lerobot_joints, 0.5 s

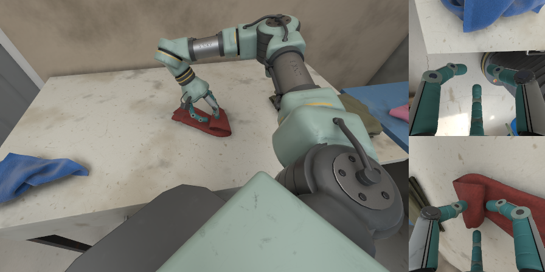R joints 99 50 -109 96 -134 141 166, 408 -379 829, -45 -29 -84, 88 -1 -47, 57, tips 0 -27 147, 23 13 147, -48 28 147. L joints 108 58 -102 98 -99 99 -82, 491 297 898, 0 -25 -97, -1 -97 25, 39, tips 0 28 146, 24 -14 147, -24 -14 146. Torso joints 229. Base. Head -42 50. Camera 83 -51 1260, 47 -43 -77, -67 -74 0
{"right_j1.pos": 99.3, "right_j2.pos": 50.2, "right_j3.pos": -108.7, "right_j4.pos": 96.2, "right_j5.pos": -134.0, "right_j6.pos": 141.4, "right_j7.pos": 166.4, "right_grip.pos": 40, "right_thumb_x.pos": 0.0, "right_thumb_y.pos": -26.6, "right_thumb_z.pos": 146.7, "right_index_x.pos": 23.1, "right_index_y.pos": 13.4, "right_index_z.pos": 146.5, "right_middle_x.pos": -48.2, "right_middle_y.pos": 27.8, "right_middle_z.pos": 146.8, "left_j1.pos": 107.8, "left_j2.pos": 57.5, "left_j3.pos": -102.2, "left_j4.pos": 97.6, "left_j5.pos": -99.1, "left_j6.pos": 98.8, "left_j7.pos": -82.3, "left_grip.pos": 28, "left_thumb_x.pos": 0.0, "left_thumb_y.pos": 27.9, "left_thumb_z.pos": 146.4, "left_index_x.pos": 24.1, "left_index_y.pos": -13.9, "left_index_z.pos": 146.8, "left_middle_x.pos": -23.7, "left_middle_y.pos": -13.7, "left_middle_z.pos": 146.4, "t1.pos": 228.8, "forward.pos": 0.0, "left.pos": 0.0, "turn_left.pos": 0.0, "pan.pos": -41.9, "tilt.pos": 50.0}

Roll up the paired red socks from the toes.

{"right_j1.pos": 98.6, "right_j2.pos": 63.3, "right_j3.pos": -95.9, "right_j4.pos": 110.3, "right_j5.pos": -131.6, "right_j6.pos": 130.8, "right_j7.pos": 169.8, "right_grip.pos": 40, "right_thumb_x.pos": 0.0, "right_thumb_y.pos": -26.1, "right_thumb_z.pos": 147.1, "right_index_x.pos": 22.9, "right_index_y.pos": 12.8, "right_index_z.pos": 146.5, "right_middle_x.pos": -47.8, "right_middle_y.pos": 27.5, "right_middle_z.pos": 146.8, "left_j1.pos": 107.8, "left_j2.pos": 57.5, "left_j3.pos": -102.2, "left_j4.pos": 97.5, "left_j5.pos": -99.2, "left_j6.pos": 98.8, "left_j7.pos": -82.3, "left_grip.pos": 28, "left_thumb_x.pos": 0.0, "left_thumb_y.pos": 27.5, "left_thumb_z.pos": 146.6, "left_index_x.pos": 24.5, "left_index_y.pos": -14.5, "left_index_z.pos": 146.6, "left_middle_x.pos": -23.8, "left_middle_y.pos": -13.6, "left_middle_z.pos": 146.3, "t1.pos": 228.8, "forward.pos": 0.0, "left.pos": 0.1, "turn_left.pos": 0.0, "pan.pos": -41.9, "tilt.pos": 50.0}
